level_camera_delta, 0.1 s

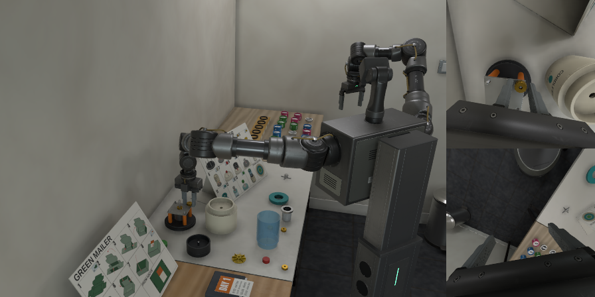R 632 711 2067, 0 100 0, -89 0 -45, 110. L -145 1003 1627, 0 100 0, 93 0 -37, 31. Base. Camera 1092, 0 42 91, 100 0 0

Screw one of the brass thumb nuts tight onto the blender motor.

R500500500 L500499500500490500500 B500500500
